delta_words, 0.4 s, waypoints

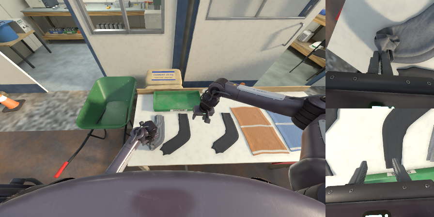R 236 619 365, 0 100 9, -100 0 3, 55. L -100 756 240, -14 98 -9, 82 17 55, 5. Base. Head 0 54. Camera 1637, 0 81 58, 100 0 0

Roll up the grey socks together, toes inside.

R right 0 L left 28 near 1 tipaway 0 close 4 B500475501
